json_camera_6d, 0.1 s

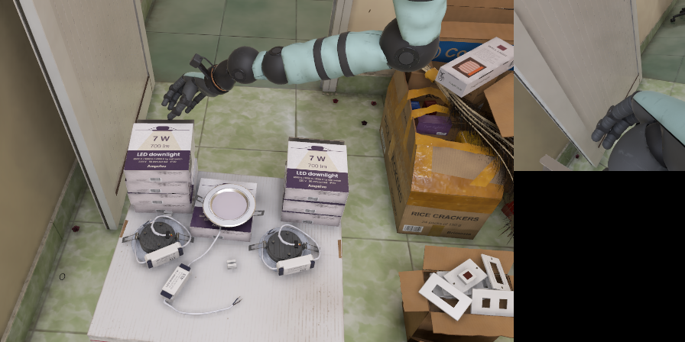R -203 -147 1104, -67 69 27, -27 -56 78, 44, tips 15 17 124, 23 76 126, 5 76 125, -13 77 122, -34 77 109. Base. Camera 1426, 2 -64 -76
{"arm": {"position": [-0.203, -0.147, 1.104], "rotation": [-0.691, -0.450, -0.566, -0.271, -0.565, 0.780], "gripper": 0.044, "thumb": [0.015, 0.017, 0.124], "index": [0.023, 0.076, 0.126], "middle": [0.005, 0.076, 0.125], "ring": [-0.013, 0.077, 0.122], "little": [-0.034, 0.077, 0.109]}, "base": [0.000, 0.000, 0.000]}

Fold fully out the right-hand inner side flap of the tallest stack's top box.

{"arm": {"position": [-0.203, -0.150, 1.108], "rotation": [-0.691, -0.451, -0.566, -0.270, -0.565, 0.780], "gripper": 0.044, "thumb": [0.014, 0.018, 0.125], "index": [0.023, 0.076, 0.126], "middle": [0.005, 0.076, 0.125], "ring": [-0.014, 0.077, 0.122], "little": [-0.035, 0.077, 0.109]}, "base": [0.000, 0.000, 0.000]}
